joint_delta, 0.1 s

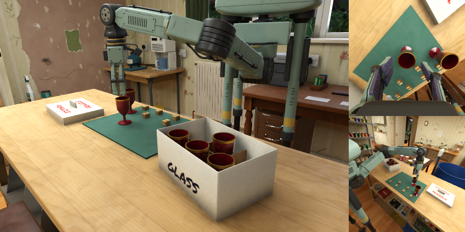R joints 7 111 79 88 -111 -101 -35, 534 -427 1003, 0 0 -100, -90 -44 0, 69. Torso joints 619. Base. Camera 1253 134 1208, -85 -41 -34, -43 90 -3

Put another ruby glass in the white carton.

R498490505510508508497500 B500500500
